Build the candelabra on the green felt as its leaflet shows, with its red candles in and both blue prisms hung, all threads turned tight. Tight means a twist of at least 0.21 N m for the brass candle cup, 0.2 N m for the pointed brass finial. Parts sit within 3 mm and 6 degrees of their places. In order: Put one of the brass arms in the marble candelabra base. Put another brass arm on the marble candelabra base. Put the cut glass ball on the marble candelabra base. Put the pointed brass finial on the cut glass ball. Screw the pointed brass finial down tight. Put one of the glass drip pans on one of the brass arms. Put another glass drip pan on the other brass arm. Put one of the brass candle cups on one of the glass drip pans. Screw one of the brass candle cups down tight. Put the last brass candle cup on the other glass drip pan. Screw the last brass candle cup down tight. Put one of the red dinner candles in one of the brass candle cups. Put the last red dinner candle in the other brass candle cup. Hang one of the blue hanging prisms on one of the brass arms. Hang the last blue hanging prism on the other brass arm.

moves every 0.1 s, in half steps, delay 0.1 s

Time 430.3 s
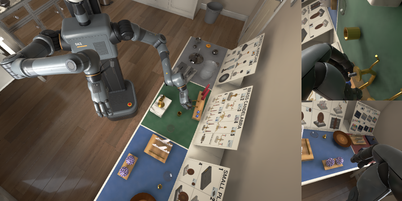C563 R442657327499600501522501402096t517487622i529606623m506607625r482607621e349623356 L568738364573567485528491596024t517473624i525433625m506433625r487459567e511693476

L517516496
L512510497
hold
hold
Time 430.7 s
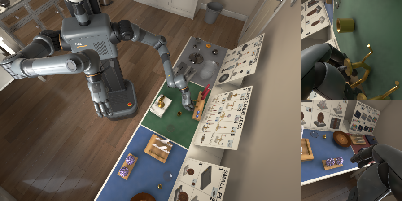C563 R442657327499600501521501402096t517487622i529606623m506607625r482607621e349623356 L572741363573567485528492596024t517473624i525433625m506433625r487459567e511693473

hold
Lt500494500i500505500m500505500
hold
Lt500494500i500505500m500505500
Lt500495500i499505500m500505500
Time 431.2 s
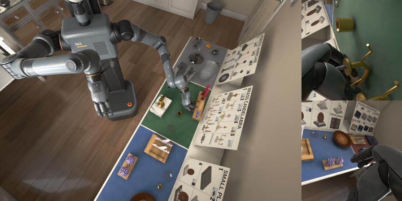C563 R442657327499600501521501402096t517487622i529606623m506607625r482607621e349623356 L573741363573567485528492596016t517469624i525436625m506436625r487459567e511693473

Lt500495500i500505500m500505500
Lt500500499i499506500m500505500
Lt500501500i499506500m500505500
Li500501500m500505500
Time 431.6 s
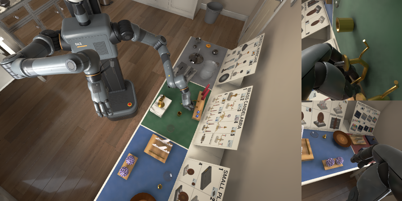C563 R442657327499600501522501402096t517487622i529606623m506607625r482607621e349623356 L572741363573567485528492596007t517465624i524442625m506442625r487459567e511693473

Lt500499500i500502500
Lt501494498i500503499m500501499r500500499
Lt501492498i500504499r500500497
Lt501492498i500505499m500502499
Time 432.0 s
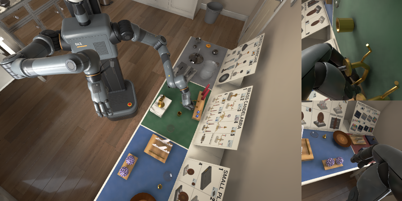C563 R442657327499600501521501402096t517487622i529606623m506607625r482607621e349623356 L572741363573567485528492596005t517467624i524445625m506445625r487459567e511693473

L500500500m500503499r500500497
Lr500500497
Lr500500497
hold
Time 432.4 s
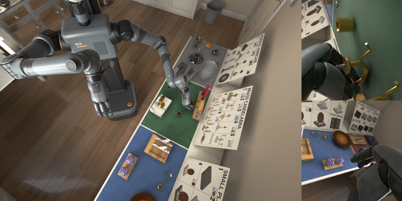C563 R442657327499600501521501402096t517487622i529606623m506607625r482607621e349623356 L572741363573567485528492596004t517466624i524445626m506445625r487459563e511693473

Lr500499498
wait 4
Lt501489497i500506497m500505497
Lt502484495i499509496m500507496r500500499
Lt502482494i499510496m500508496r500499498
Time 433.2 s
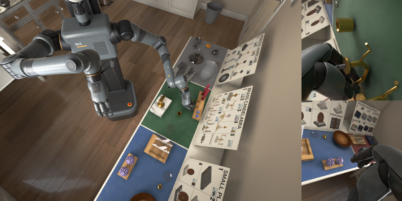C563 R442657327499600501521501402096t517487622i529606623m506607625r482607621e349623356 L573741363573567485528492596004t517465624i524446625m506445625r487458560e511693473

Lr500499498
Lr500499498
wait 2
L500496500
L500490500
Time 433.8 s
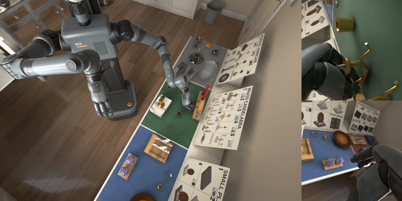C563 R442657327499600501522501402096t517487622i529606623m506607625r482607621e349623356 L573741363573567485528492596003t517465624i524446625m506446624r486457557e511693473

L500486500
L500486500
L500488500
L500486500
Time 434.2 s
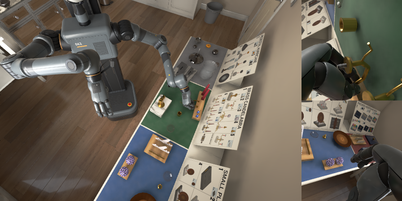C563 R442657327499600501522501402096t517487622i529606623m506607625r482607621e349623356 L572739363573567485528492596003t517465623i524446625m506446624r486457557e512692474

L500486500
L500486500
L500488500
L500488500
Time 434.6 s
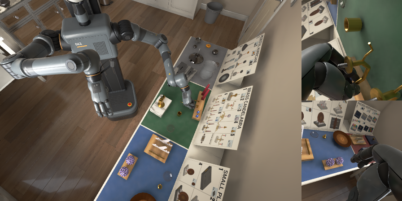C563 R442657327499600501521501402096t517487622i529606623m506607625r482607621e349623356 L572736363573567485528492596003t517465624i524445625m506446624r486457557e513691474

L500488500
L500488500
L499492502
hold
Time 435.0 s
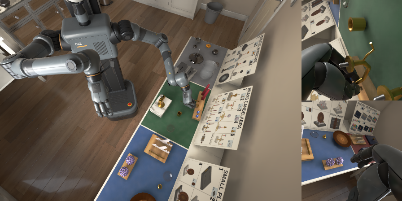C563 R442657327499600501521501402096t517487622i529606623m506607625r482607621e349623356 L573734363573567485528492596003t517465624i524445625m506446624r486457557e513690474

hold
hold
L500484500
L501468498
L501454498
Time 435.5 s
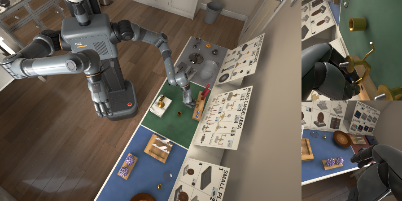C563 R442657327499600501521501402096t517487622i529606623m506607625r482607621e349623356 L573733363573567485528492596003t517465624i524445625m506446624r486457557e514689475

L500450500500502500500
L492456503500510500500
L483466508500518500500
L476472511502526501500
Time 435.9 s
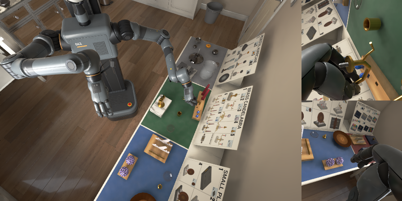C563 R442657327499600501521501402096t517487622i529606623m506607625r482607621e349623356 L572723363572567482531492595003t517465624i524445625m506446624r486457557e517682477

L470476513502532501500
L468478514502536501500
L468478514502538501500
L466478514502538501500e508404506
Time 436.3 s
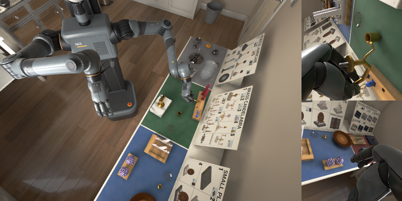C563 R442657327499600501522501402096t517487622i529606623m506607625r482607621e349623356 L565718365566567467552491585003t517465624i524445625m506446624r486457557e520665483

L465478511504536502500e501450509
L465478511504538502500e494504513
L465476511502540501500e491536516
L465476511502540501500e491542511
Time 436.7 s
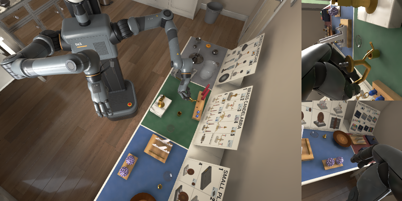C563 R442657327499600501521501402096t517487622i529606623m506607625r482607621e349623356 L557714367555568452573489568003t517465624i524445625m506446624r486457557e520655485

L465478511502538501500e494538504
L465478511501538503500m500506498r500500499e498524499
L467478512503538503500e501518494
L469478511504538502500
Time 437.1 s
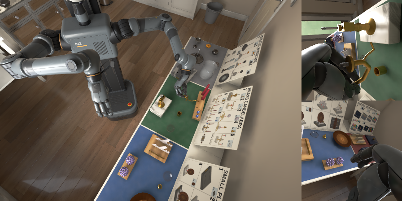C563 R442657327499600501521501402096t517487622i529606623m506607625r482607621e349623356 L549709369539569439589489544003t517465623i524445625m506446624r486457557e518662487

L467478510502538501500
L467478512502538501500
L467478512504538502500
L467478510504538502500e511490479
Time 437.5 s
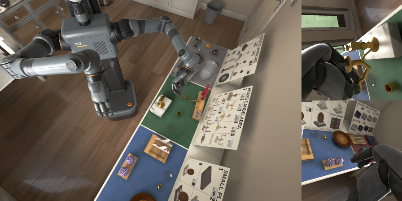C563 R442657327499600501521501402096t517487622i529606623m506607625r482607621e349622356 L541704371520570431598489517003t517465623i524445625m506446625r486457556e519664485

L468478508502538501500
L468478508502538501500
L467478510504538502500
L467480510504538500500
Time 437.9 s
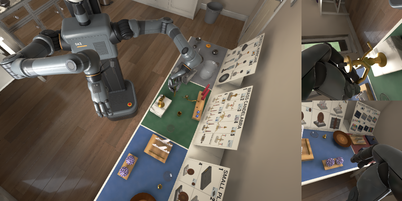C563 R442657327499600501521501402096t517487622i529606623m506607625r482607621e349623356 L533699373500571430599490489003t517465623i524445625m506446625r486457556e521663480

L468480508502538501500e511480474
L471482507502534501500
L474488504502530501500
L479506504502524501500
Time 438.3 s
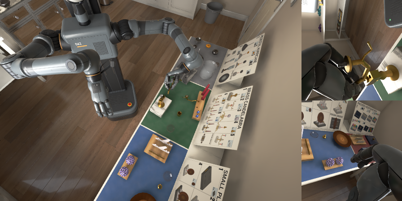C563 R442657327499600501521501402096t517487622i529606623m506607625r482607621e349623356 L526695375480572434592490462003t517465623i524445625m506446625r486457556e524660475

L483524504500518500500
L490536502500510500500
L495540502i499511496m500507496e501508494
L497536501500502500500e501502498
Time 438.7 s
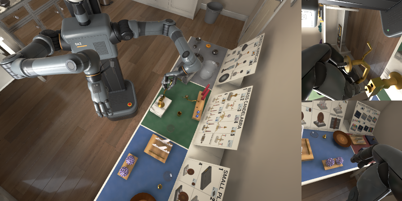C563 R442657327499600501521501402096t517487622i529606623m506607625r482607621e349623356 L522699375471573438586491450003t517465623i524445625m506446625r486457556e524660472

L498530499e500504500
L498516499e500508496
hold
hold
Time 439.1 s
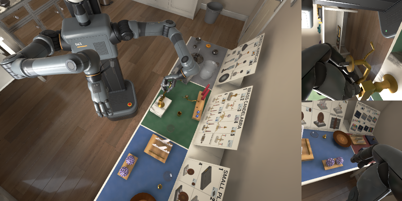C563 R442657327499600501522501402096t517487622i529606623m506607625r482607621e349623356 L522706375471573438586491449003t517465624i524446625m506446624r486457556e524662471

hold
L500504500503500499500
L500508500504500500500
L499508502504502500500
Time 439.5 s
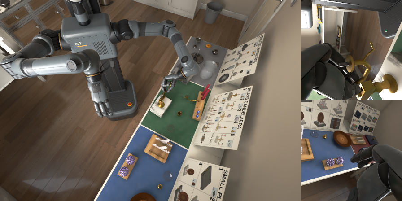C563 R442657327499600501522501402096t517487622i529606623m506607625r482607621e349622356 L522706375471573439585491449003t517465624i524446625m506446624r486457556e524662471

L499506502
L500506500
L500506500
L500504500
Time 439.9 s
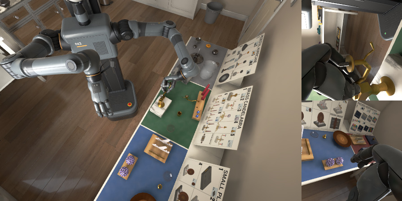C563 R442657327499600501521501402096t517487622i529606623m506607625r482607621e349622356 L522708376470574440585492448003t517465624i524446625m506446624r486457556e524662470

L500504500
hold
hold
hold
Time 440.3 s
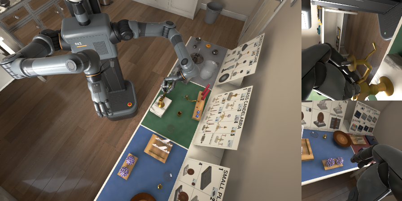C563 R442657327499600501521501402096t517487622i529606623m506607625r482607621e349622356 L522709376470574440585492448003t517465624i524445625m506446624r486457556e524663470

L501500503
L502500505
L500500504t503482494m500506498
L497500503
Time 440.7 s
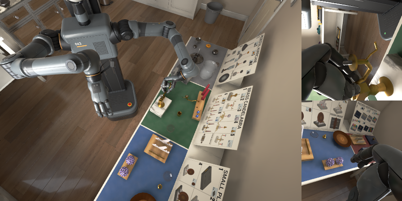C563 R442657327499600501521501402096t517487622i529606623m506607625r482607621e349622356 L522709376470574440585492448003t517465624i524446625m506446624r486457556e524663470

L496500500
L497498497
L500498496
L502500496
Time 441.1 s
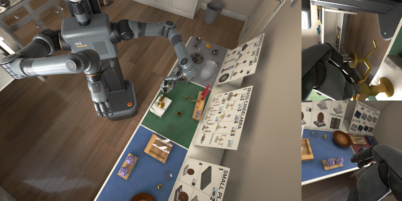C563 R442657327499600501521501402096t517487622i529606623m506607625r482607621e349622356 L521709376470574440585492448002t517464624i524445625m506446625r486457556e524663470

hold
L503500499
hold
L503500503
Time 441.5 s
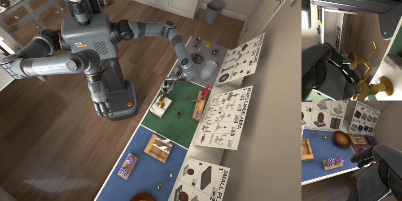C563 R442657327499600501522501402096t517487622i529606623m506607625r482607621e349622356 L522709376470574440585492448002t517464624i524445625m506446625r486457556e524663470

hold
L500498504
L499498502
L497500501
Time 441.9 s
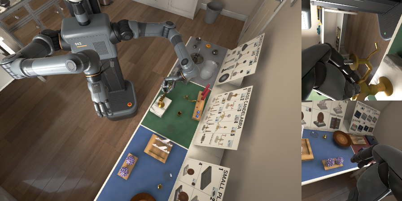C563 R442657327499600501521501402096t517487622i529606623m506607625r482607621e349622356 L522709376470574440585492448002t517464624i524445625m506446625r486457556e524663470

L498500499
hold
hold
hold
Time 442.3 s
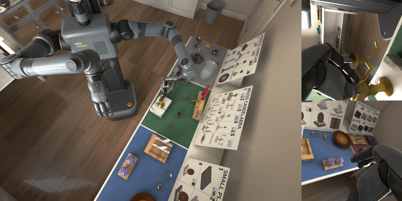C563 R442657327499600501521501402096t517487622i529606623m506607625r482607621e349622356 L522709376470574440585492448002t517464624i524445625m506446625r486457556e524663470

L500492500
L500486500
hold
L499496502
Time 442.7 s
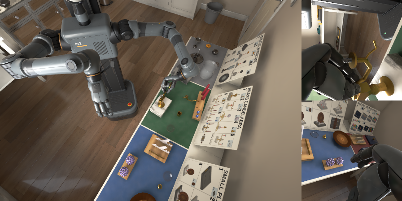C563 R442657327499600501522501402096t517487622i529606623m506607625r482607621e349622356 L522708376470574440585492448002t517464624i524445625m506446625r486457556e524663470

hold
hold
L498502499
L496502498e502496496
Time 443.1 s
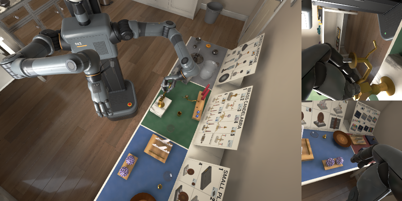C563 R442657327499600501522501402096t517487622i529606623m506607625r482607621e349622356 L522708376470574440585492448002t517464624i524445625m506446625r486457556e524662470

L497502497e502494496
L497502497
L496500498
L496498498
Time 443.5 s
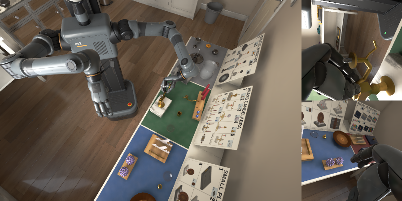C563 R442657327499600501521501402096t517487622i529606623m506607625r482607621e349622356 L521708375470574440585492448002t517464624i524445625m506446625r486457556e525662470

L498496499
L498496499
hold
hold
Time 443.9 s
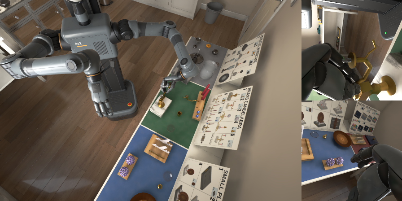C563 R442657327499600501521501402096t517487622i529606623m506607625r482607621e349622356 L521708375470574440585492448002t517464624i524445625m506446625r486457556e525662470

L498498499
L499496497
L499496497
L499496497
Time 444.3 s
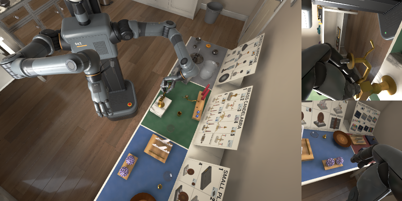C563 R442657327499600501522501402096t517487622i529606623m506607625r482607621e349622356 L521707375470574440585492448003t517464624i524445625m506445625r486457556e525662470

hold
hold
hold
L498500499502500501500
L500500500502502501500
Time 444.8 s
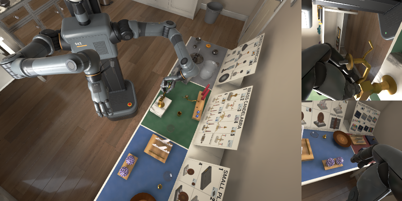C563 R442657327499600501522501402096t517487622i529606623m506607625r482607621e349622356 L521707375470575440585492448003t517464624i524445625m506445625r486457556e525662469

L500500500501504503500
L502500501t501483494i499511495m500507496
L502500501501502503500
L502500501503502503500
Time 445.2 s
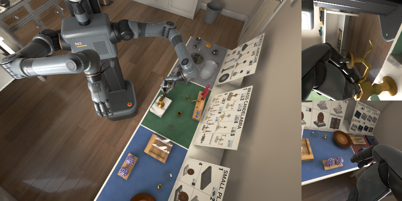C563 R442657327499600501521501402096t517487622i529606623m506607625r482607621e349622356 L521707375468575442584494446002t517464624i524445625m506445625r486457556e525662468

L502502501501502503500
L501504503501502503500
L501504503
L500504500
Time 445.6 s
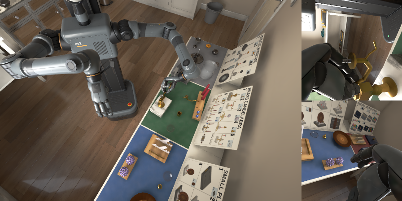C563 R442657327499600501521501402096t517487622i529606623m506607625r482607621e349622356 L521708375466575443584497445002t516464623i524445625m506445625r486457556e525663467

L500504500
L500504500
hold
hold
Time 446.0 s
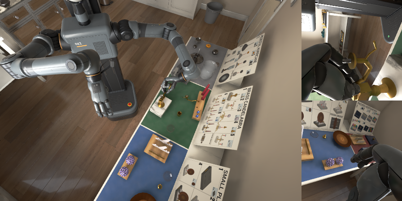C563 R442657327499600501521501402096t517487622i529606623m506607625r482607621e349622356 L522709375465575443583497445002t516464623i524445625m506445625r486457556e525663466

hold
L501500503
L502500505
hold
L498498504
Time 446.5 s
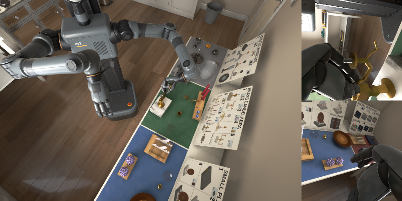C563 R442657327499600501521501402096t517487622i529606623m506607625r482607621e349622356 L522709376465575443583497445002t516464623i524446625m506446625r486457556e525663467

L496498500
L497500497
L498500495
L500500496
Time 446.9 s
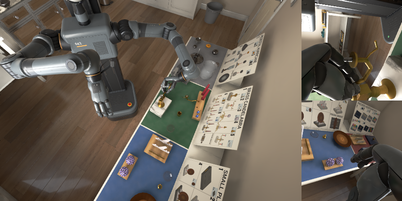C563 R442657327499600501522501402096t517487622i529606623m506607625r482607621e349622356 L522709376465575443583497445002t516464623i524446625m506446625r486457556e525663467

L503500499
hold
L504498502
L503498503
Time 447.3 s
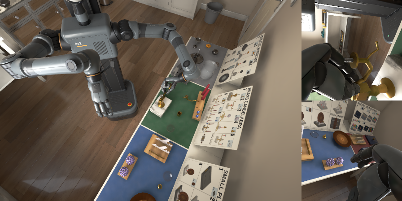C563 R442657327499600501522501402096t517487622i529606623m506607625r482607621e349622356 L522709375465575443583497445002t516464623i524446625m506446625r486457556e525664466

Lt503483494
L498500504
L497500501
L496500498
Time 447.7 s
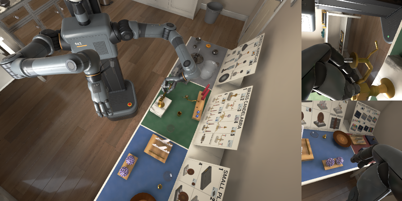C563 R442657327499600501521501402096t517487622i529606623m506607625r482607621e349622356 L522709376465575443583497445002t517464624i524446625m506446625r486457556e525664467

hold
hold
hold
L498492499
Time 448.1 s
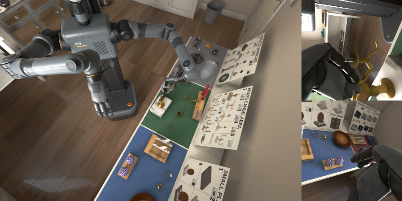C563 R442657327499600501521501402096t517487622i529606623m506607625r482607621e349622356 L522709375465575443583497445002t517464624i524446625m506446625r486457556e525664467

L498486499e503488499
L498488499
hold
hold
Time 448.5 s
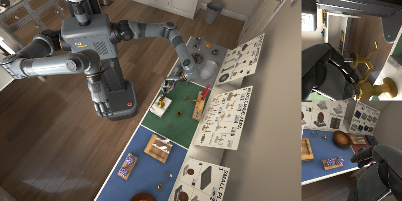C563 R442657327499600501521501402096t517487622i529606623m506607625r482607621e349623356 L522707375466575443583497445002t517464624i524446625m506446625r486457556e525662467

L500500500
hold
L500500500
L501502503
L501504503
L500504500
L499502497
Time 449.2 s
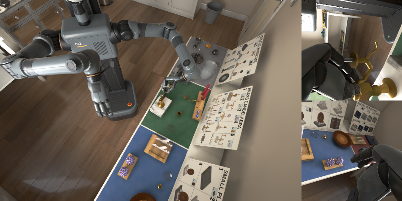C563 R442657327499600501522501402096t517487622i529606623m506607625r482607621e349623356 L522708375465575443583497445002t517464624i524446625m506446625r486457556e525663467

L497500497
L497496497
L497494497
hold
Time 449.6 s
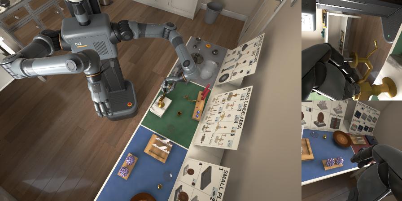C563 R442657327499600501522501402096t517487622i529606623m506607625r482607621e349623356 L522708375465575443584497445002t517464624i524446625m506446625r486457556e525663466

hold
hold
L496498498
L497496497
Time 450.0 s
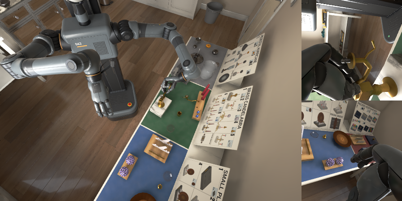C563 R442657327499600501522501402096t517487622i529606623m506607625r482607621e349623356 L522708375465575443584497445002t517464624i524446625m506446625r486457556e525663466

L497496497
L497496497
hold
hold
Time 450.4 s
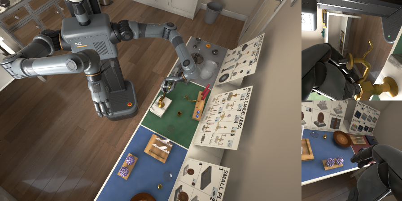C563 R442657327499600501522501402096t517487622i529606623m506607625r482607621e349623356 L521707374466575443584497445002t517464624i524446625m506445625r486457556e525663466

L497498497
hold
hold
L498500499
